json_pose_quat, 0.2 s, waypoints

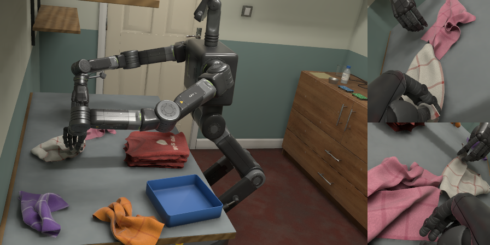R 566 -28 34, -1 0 -100, -1 100 0, 5, tips 13 39 123, 21 57 125, 4 59 126, -12 58 121, -28 59 110. L 588 311 40, 1 -9 -100, -14 99 -9, 0, tips 10 -56 120, 26 -53 124, 5 -70 126, -12 -55 121, -28 -57 109. Base. Camera 600 1678 784, -27 -88 -40, -96 23 13
{"right": {"position": [0.566, -0.028, 0.034], "rotation": [0.004, 0.007, -1.000, 0.002], "gripper": 0.005, "thumb": [0.013, 0.039, 0.123], "index": [0.021, 0.057, 0.125], "middle": [0.004, 0.059, 0.126], "ring": [-0.012, 0.058, 0.121], "little": [-0.028, 0.059, 0.110]}, "left": {"position": [0.588, 0.311, 0.040], "rotation": [0.003, -0.070, 0.996, -0.047], "gripper": 0.000, "thumb": [0.010, -0.056, 0.120], "index": [0.026, -0.053, 0.124], "middle": [0.005, -0.070, 0.126], "ring": [-0.012, -0.055, 0.121], "little": [-0.028, -0.057, 0.109]}, "base": [0.000, 0.000, 0.000]}

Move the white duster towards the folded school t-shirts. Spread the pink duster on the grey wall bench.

{"right": {"position": [0.566, -0.017, 0.039], "rotation": [0.001, -0.001, -1.000, 0.002], "gripper": 0.015, "thumb": [0.014, 0.032, 0.124], "index": [0.022, 0.062, 0.126], "middle": [0.004, 0.062, 0.126], "ring": [-0.012, 0.062, 0.121], "little": [-0.027, 0.064, 0.110]}, "left": {"position": [0.587, 0.305, 0.055], "rotation": [0.007, -0.073, 0.992, -0.106], "thumb": [0.020, -0.084, 0.102], "index": [0.019, -0.037, 0.116], "middle": [0.005, -0.054, 0.121], "ring": [-0.012, -0.055, 0.122]}}
